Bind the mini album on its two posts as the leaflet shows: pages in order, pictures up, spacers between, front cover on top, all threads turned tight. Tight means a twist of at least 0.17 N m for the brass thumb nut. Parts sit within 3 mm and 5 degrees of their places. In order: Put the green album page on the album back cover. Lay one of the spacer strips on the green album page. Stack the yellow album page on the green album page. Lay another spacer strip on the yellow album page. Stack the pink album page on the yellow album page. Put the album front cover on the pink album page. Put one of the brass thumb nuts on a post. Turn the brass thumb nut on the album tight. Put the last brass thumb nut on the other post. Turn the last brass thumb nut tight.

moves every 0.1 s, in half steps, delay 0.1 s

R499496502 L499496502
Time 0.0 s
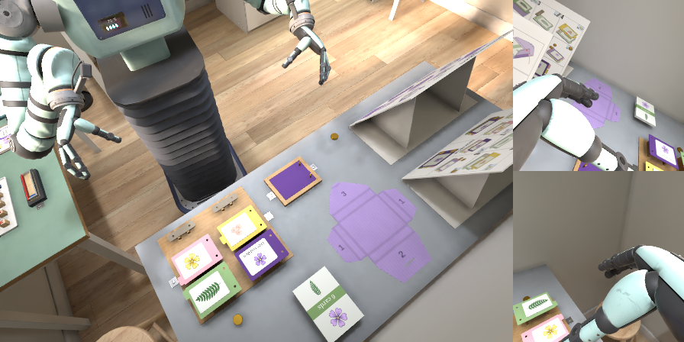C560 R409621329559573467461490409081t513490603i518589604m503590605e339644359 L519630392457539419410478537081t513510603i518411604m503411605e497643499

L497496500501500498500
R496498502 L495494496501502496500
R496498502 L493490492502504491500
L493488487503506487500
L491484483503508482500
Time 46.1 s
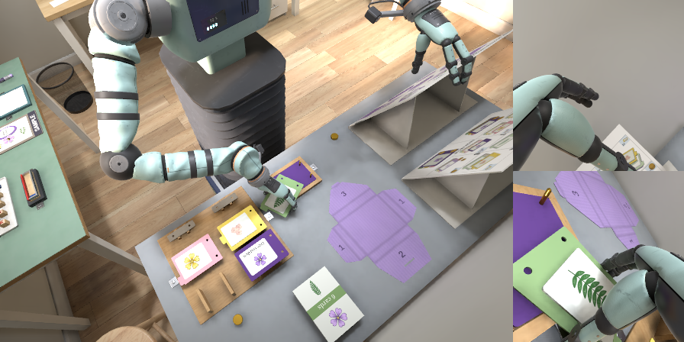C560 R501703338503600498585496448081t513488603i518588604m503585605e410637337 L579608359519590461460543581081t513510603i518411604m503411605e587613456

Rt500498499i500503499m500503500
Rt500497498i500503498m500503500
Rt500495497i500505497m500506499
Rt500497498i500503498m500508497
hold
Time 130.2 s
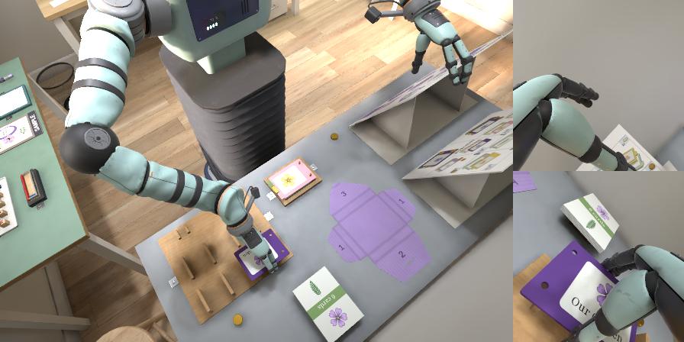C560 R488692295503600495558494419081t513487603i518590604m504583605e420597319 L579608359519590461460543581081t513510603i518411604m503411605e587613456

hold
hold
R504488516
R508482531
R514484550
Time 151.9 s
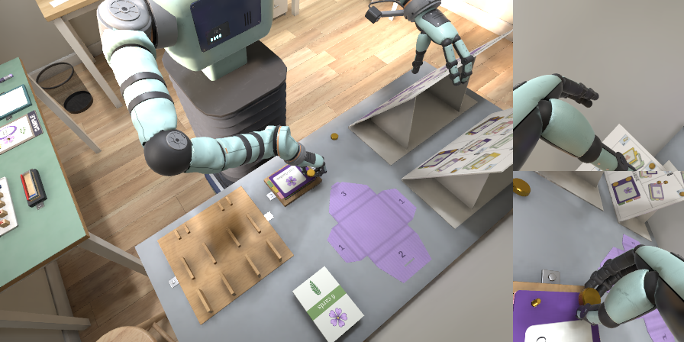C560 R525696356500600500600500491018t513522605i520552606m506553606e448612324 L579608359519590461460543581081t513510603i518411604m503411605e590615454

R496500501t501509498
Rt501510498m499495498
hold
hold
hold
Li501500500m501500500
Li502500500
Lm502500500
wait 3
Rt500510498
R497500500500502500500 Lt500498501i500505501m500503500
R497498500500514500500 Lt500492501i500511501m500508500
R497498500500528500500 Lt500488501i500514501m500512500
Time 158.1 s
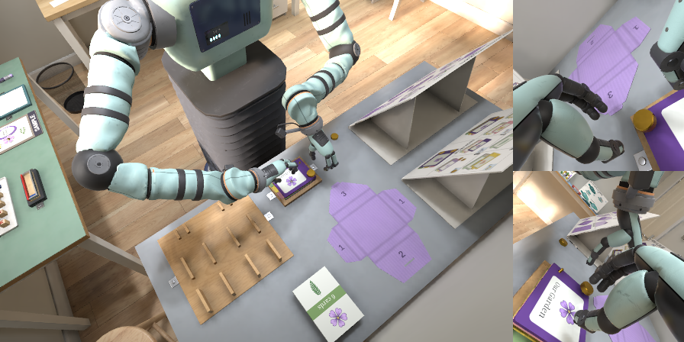C560 R505687350537591521579458545034t513516604i520563605m505563605e412617321 L531689360501600499428501569037t513485604i520436605m505436605e555657439

R500498503 L493502504
hold
hold
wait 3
R501496504 L501498501
hold
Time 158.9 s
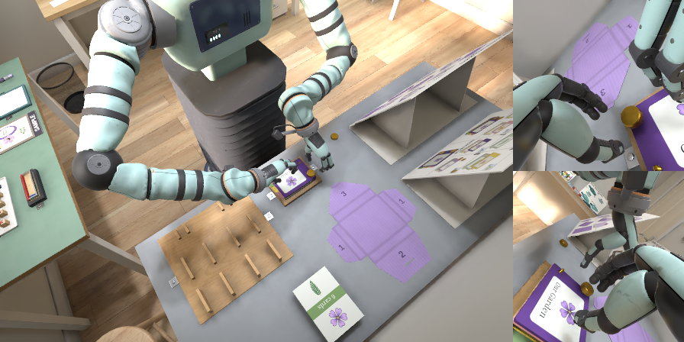C560 R505687350537591521579458545034t513516604i520563605m505563605e411617321 L529690360500600500428500569037t513485604i520436605m505436605e553658439

hold
L501496501
hold
Rt504502500i501503501
Rt524514498i502517500m501509502
Rt541532488i502536493m500529503
Rt541548474i502550479m499554490
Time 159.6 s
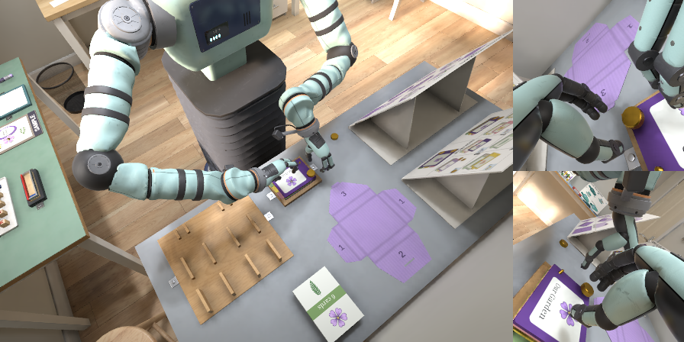C560 R505687350537591521579458545035t525522605i521572606m505567606e412617321 L529690360500600500428500569037t513485604i520436605m505436605e553658439

Rt519555463m498554481
Rt495547466i500521486m498533483
Rt491526479i500508493
Rt493509493i499500500m500501499
Rt498494505i494482514m500485509
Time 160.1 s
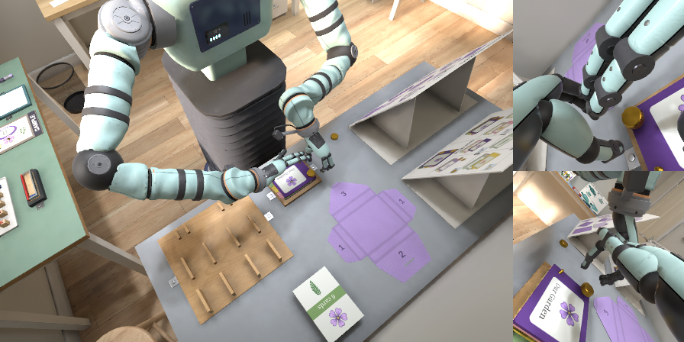C560 R505687350537591521579458545023t553584563i522617585m503623591e412617321 L529690360500600500428500569037t513485604i520436605m505436605e553658439

Rt494482511i491454523m500441511
Rt484471511i494433518m501418484
Rt474463502i498439507m501434465
Rt474468494i500462498m502467460
Rt483478494i501485497
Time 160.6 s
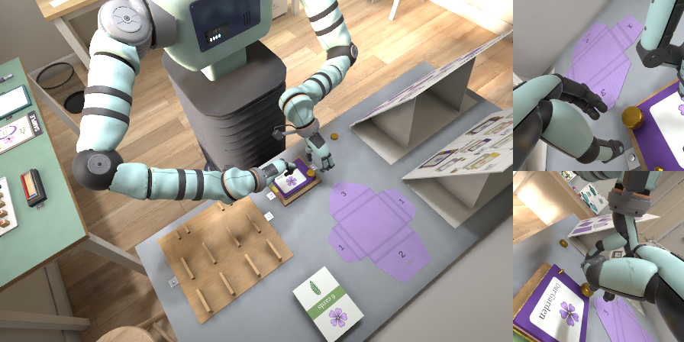C560 R505687350537591521579458545000t532554574i514550607m504540576e412617321 L529690360500600500428500569037t513485604i520436605m505436605e553658439

Rt491490497i500495499
Rt496498497
R500510500t498499499m500500499 L494500497t500498500
R499530501 L486506488500498500500t500494499i500502500m500502500
R500540503t499499499i500499500 L482510481t500499500i501500500m500500501
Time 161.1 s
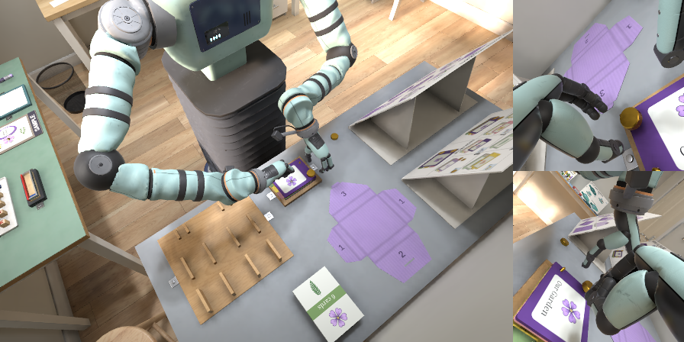C560 R505689350537591521579458545000t519539569i514541605m505536563e412618321 L528691360500600500427500569036t513485604i520436605m505436605e553658438

R500538503t499499499 L482512481500500500500t500495500i500503500m500502500
R500530503 L488514487t500502500i500501500m500501500
R499520501 L493516496
R500510503 L497512500500500500500i500499500
hold
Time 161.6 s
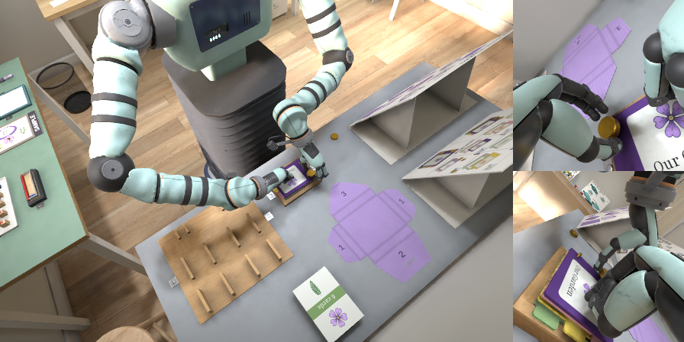C560 R505697350537590521579457545000t518537568i514540605m505537563e413626324 L525695356500600500427500568032t513483604i520438605m505438605e549658434

hold
hold
Lt500496500i500505500m500505500
hold
hold
Lt500497500i500505500m500505500
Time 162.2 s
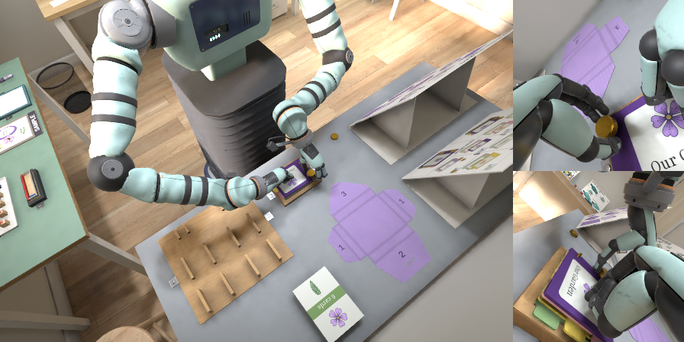C560 R505697350537590521579457545000t518537568i514540605m505537563e413626324 L525696356500600500427500568027t513481604i520442605m505442605e549658434

Lt500497500i500505500m500505500
Li500505500
Lt500497500i500505500m500505500
Lt500499500i500501500m500501500
Lt500495499i500502499m500502499
Lt501491498i499504498m500504498
L500498503500510500500t501490497e520488498
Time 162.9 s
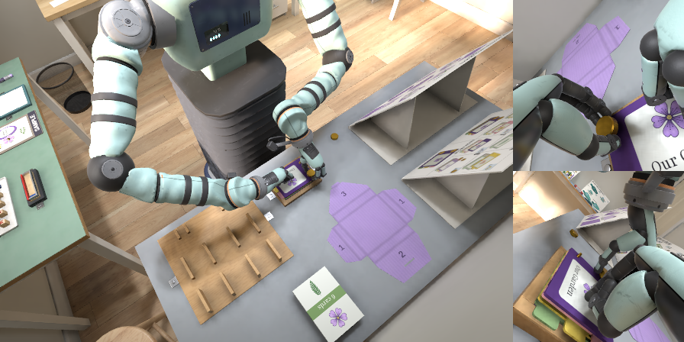C560 R505697350537591521579457545000t518537568i514540605m505537563e413626324 L525696356500600500427500568020t513478604i520446605m505446605e549658434

L500498503500530500500t501489498i499506499m500506498
L501496501500554500500t501490498
L500496500501576501500t500491498i499507498
L499498501500590503500e590422502
L500498503500596503500i499506498
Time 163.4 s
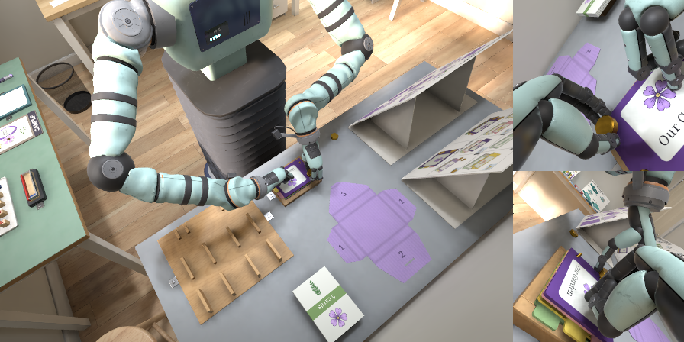C560 R505697350537591521579457545000t518537568i514540605m505537563e413626324 L525696356501600501466500594018t513477604i520447605m506447605e563649435

L500498503501598501500
L498498504501598501500
L498498504500592503500
L498498504501578504500
L498498504503570503500e503402431
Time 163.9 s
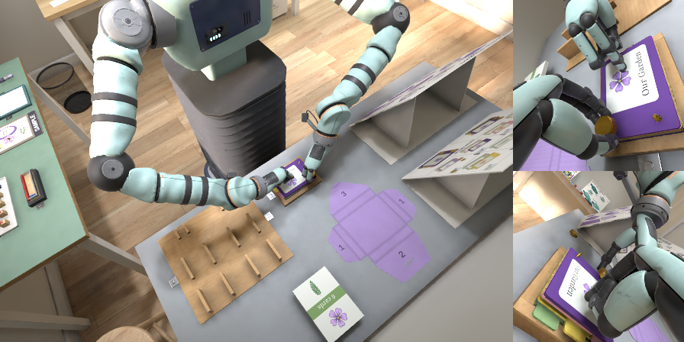C560 R505697350537591521579457545000t518537568i514540605m505537563e413626324 L525696356501600500552500586018t512477604i520447605m506447605e579626430

L504498502500566500500t503490498e493444449
L503496500500568500500e488514487
L500496503501574501500
L501498504501582501500
L500498503500592500500
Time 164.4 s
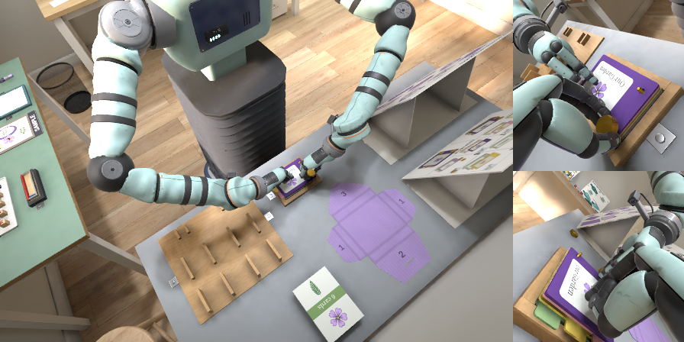C560 R505697350537591521579457545000t518537568i514541605m505537563e413626324 L525696356501600500593499536018t514477604i520446605m506447605e577619421

Ri500499499 L498498504500596500500
L500498503501592501500t500493498i499506498m500505498
L500496503500576500500t500497499i500502499m500502499
L500496503499554499500t501500500i500499500m500499500
Ri500499499 L501498504501512499500t500501500i500498500m500498500e486494485
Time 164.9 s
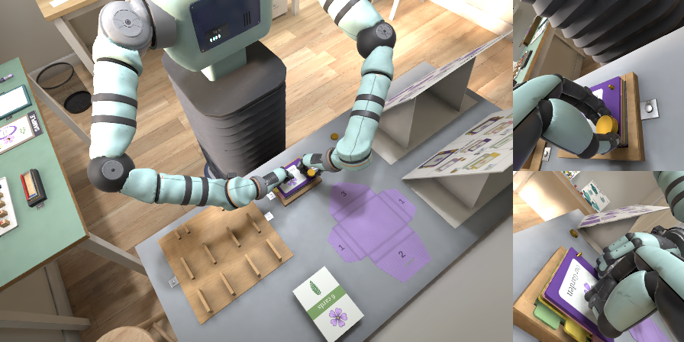C560 R505697350537590521579457545000t518537568i514540604m505537563e413626324 L525696356499600500591500458019t514478604i520446605m506447605e564624408

L501498501501470499500t500501500i500498500m500498500
L500498503500434497500t500502500i500497500m500497500
L500498503499410499500t500505500i500494500m500494500
L500496503499398501500t500506500i500494500m500493500e558488561
Ri500500499 L501496501499396501500t499504500
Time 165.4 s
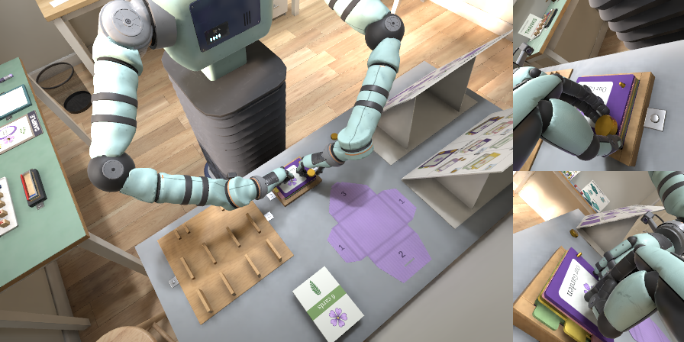C560 R505697350537591521579457545000t518537568i515539604m505537563e413626324 L525696356501600501600499505027t514481605i520441605m506442605e570623414

Ri500500499 L499498501499408501500
L499498501499422501500t499500500
Ri500501499 L497496503499428501500e515478510
Ri500501500 L493496504499424501500e509552550
Ri500502500 L494496503499416501500e494606572
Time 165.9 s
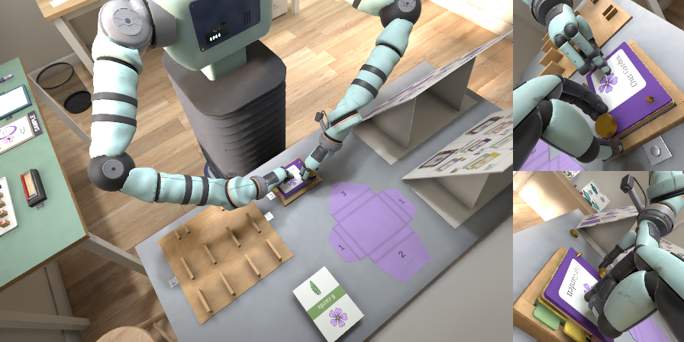C560 R505697350537590521579457545000t518537568i515539604m505537563e413626324 L525696356501600501566499575034t513484605i520438605m506438605e579615422

Ri500502500 L503496500497406500500
Ri500503500 L504496499496398498500
L503496497497394497500
Ri499504500 L500498497499394499500t500499500m500501500
Ri499504500 L500498500499396499500t500495500i500505500m500505500
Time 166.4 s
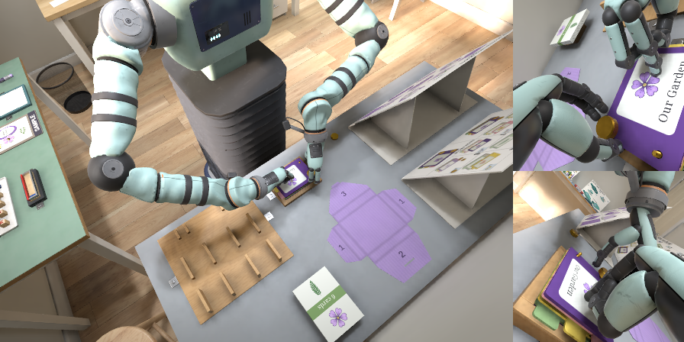C560 R505697350537591521579458545000t518537568i515540604m505537563e413626324 L525696356499600501481499598034t513484605i520438605m506438605e571641435

Ri499505500 L500498503499396496500e387580491
Ri499505501 L500498503502410496500t500495500i500505500m500505500
Ri499505501 L500498503502432496500t500495500i500505500m500505500
Ri499505501 L498500504500458497500t500501500i500505500m500505500
Ri499505501 Lt500501500i500505500m500505500
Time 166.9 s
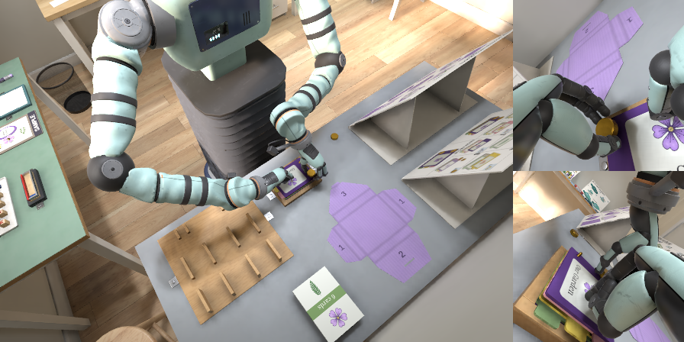C560 R505697350537591521579458545000t518537568i514541605m505537563e413626324 L525696355499600500416499555022t512479605i520444605m506444605e544660434

Ri499505501 Li500505500m500500499
L501498504501500499500i500505500m500500499
Ri499505501 Lt501496499i500501499m500503499
Ri499506501 Lt501492499i499503499m499505499
Ri499506501 L500500503500514500500t501488497i499504498m499507498
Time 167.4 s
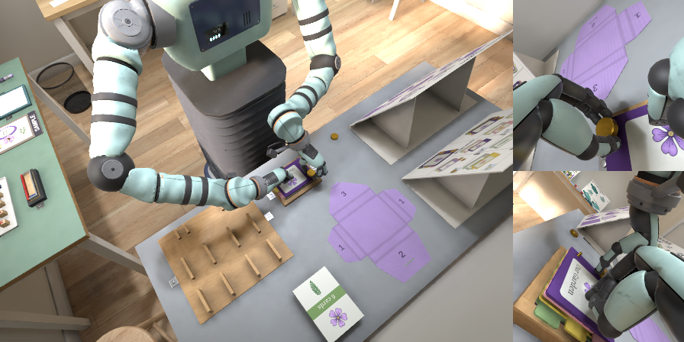C560 R505697350537591521579458545000t518537568i514542605m505537563e413626324 L525696356500600500414500552020t512479604i521448606m506445605e540661433

Ri499505501 L501498504500534500500t501491498e558478503
L501498504500560500500t500494499m500505499
L501498504501584501500t499493498m500505498
L501498504501598501500t498492498i499505499m500506498e614418507
L501498504500604503500t498491498
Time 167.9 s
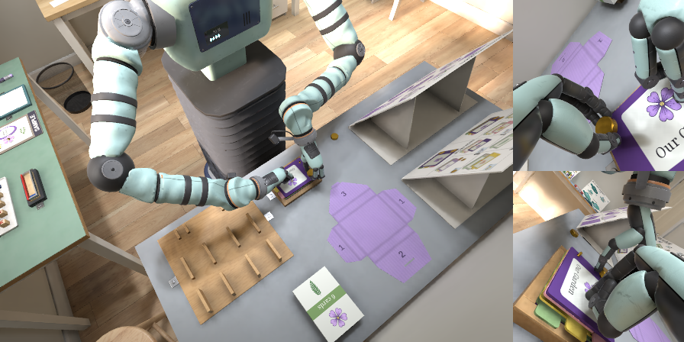C560 R505697350537591521579458545000t518537568i514542605m505537563e413626324 L525696356501600500452500588017t514477604i520448605m505446605e557653435

L501498504501606504500
L500498506503606503500i499505498
L500498506501602501500t498492498
L500500506501598504500e533386439
L501498504501590504500
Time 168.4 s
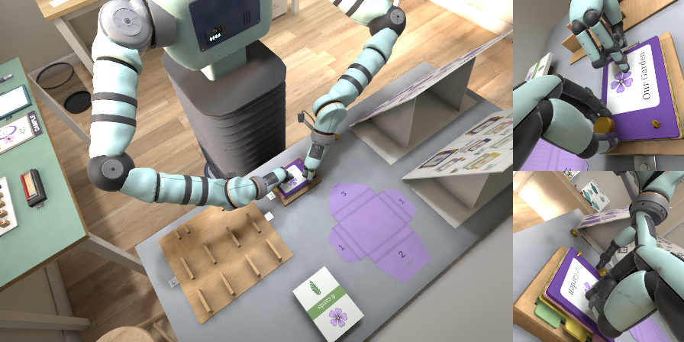C560 R505697350537591521579458545000t518537568i514542605m505537563e413626324 L524696357501600501546499589016t512476604i520449605m505445605e578629431

L508496500501576501500
L507496499500566500500e488502481
Ri499505500 L504496499500570500500m500508497
Ri499504500 L504496502500586503500
L501496501500598503500
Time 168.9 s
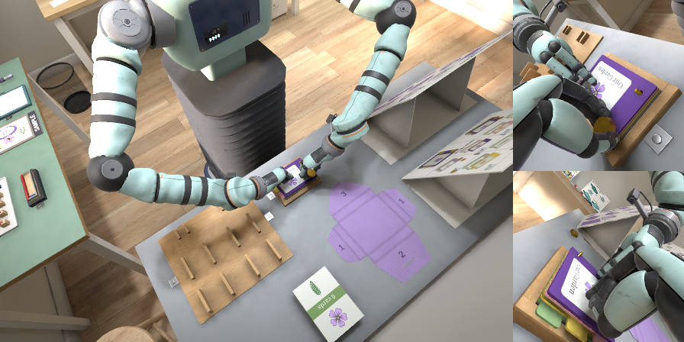C560 R505698350537591521579458545000t518537568i514543605m505537563e413626324 L525696357502600500593498536016t514475604i520448605m505445606e577618421

L501496501501602501500t497494498
Ri499505500 L500496500501596501500t498496499i499503499m500505498
Ri499505500 L500496500500578500500t500499500i500501500m500501500
Ri499504500 L499496501500548500500t501500500i500499500m500499500
Ri499504500 L499496501500502500500t500501500i500498500m500498500
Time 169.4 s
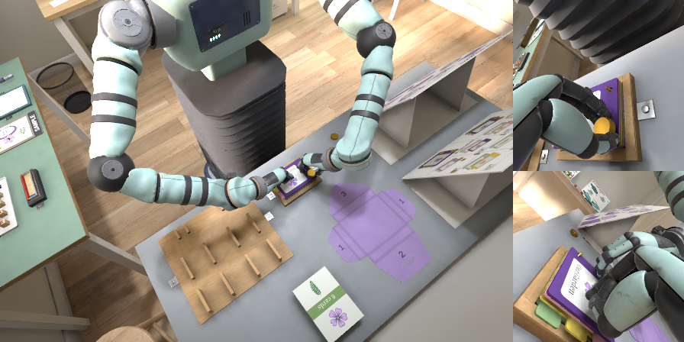C560 R505698350537591521579458545000t518537568i514543605m505537563e413626324 L525696357500600500590500457018t513477604i520448605m505445606e564623408

L499496501500460500500t500501500i500497500m500497500e525496520
L500498503500426500500t499502500i500497500m500497500
L500498503500406500500t499506500i500492500m500493500
L501498501500398500500t499507500m500495500e555484555
L501498501499400499500t499504500i500494500
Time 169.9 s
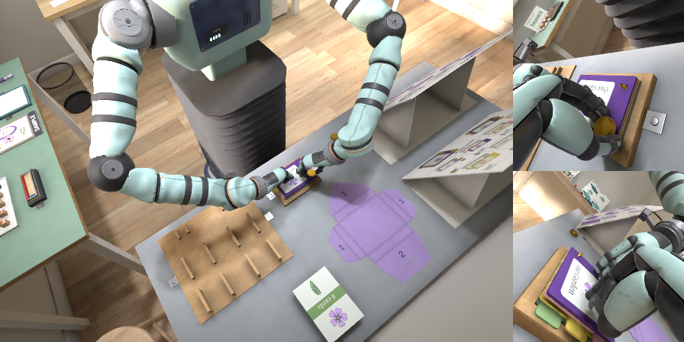C560 R505697350537591521579458545000t518537568i514543605m505537563e413626324 L525696356501600501599499512027t513481604i520442605m505440606e572622416

Ri499504500 L500498500497412500500
L499498501499426501500m500499500
L496498504500430503500e512504522
L493498504500424503500m501499500e504582565
L499496501499412499500e487612576
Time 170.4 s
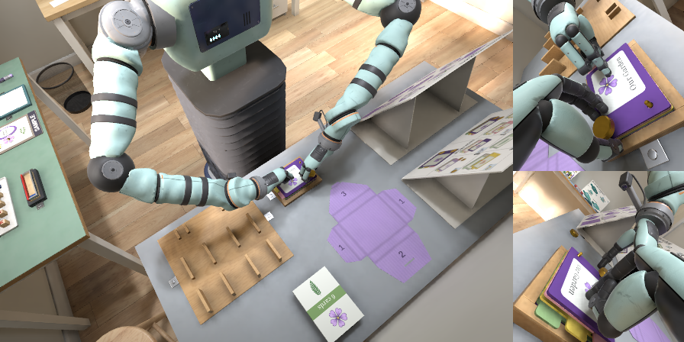C560 R505698350537590521579457545000t518537568i514543605m505537563e413626324 L524696357500600502563499578033t513484604i520438605m505438605e580615422

L504496499497402497500
L506498497497396497500
L503498497497394497500
L501498499497394497500t500498500i500501500m499502500
L501498501499394496500t500495500i500504500m499505500
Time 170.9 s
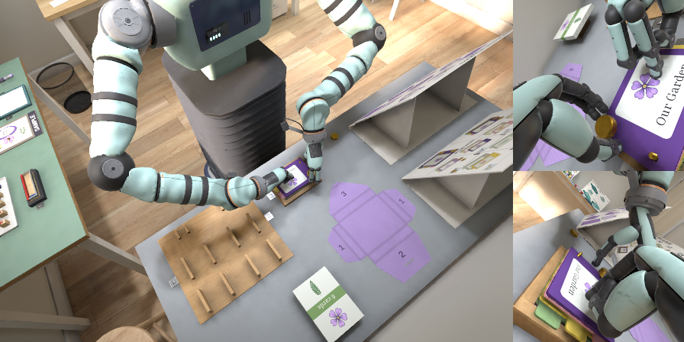C560 R505697350537591521579458545000t518537568i514542605m505537563e413626324 L525696356499600501475499597034t513484604i520438605m506437605e570643436

L503498503500398497500e387578489
L501498504500416497500t500495500i500504500m500505500
L498500504502440496500t500496500i500504500m500505500
L500500503502466496500t500496500i500504500m500505500
L501500504t500501500i500504500m500505500
